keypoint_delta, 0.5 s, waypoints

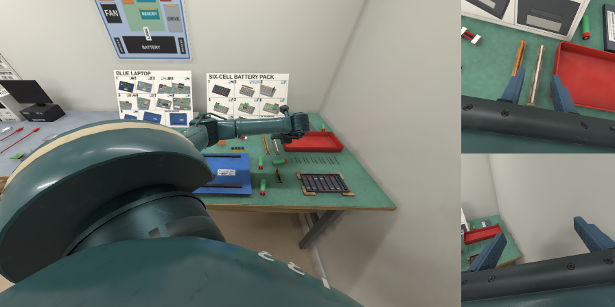R 479 55 -53, 53 11 84, 83 -28 -49, 110. L 220 417 570, 1 74 68, 100 1 -2, 42. Base. Head 53 42. Camera 489, 0 67 74, 100 0 0

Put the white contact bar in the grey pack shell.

R500500500 L501544529483500500522501500 B500500500 E499500
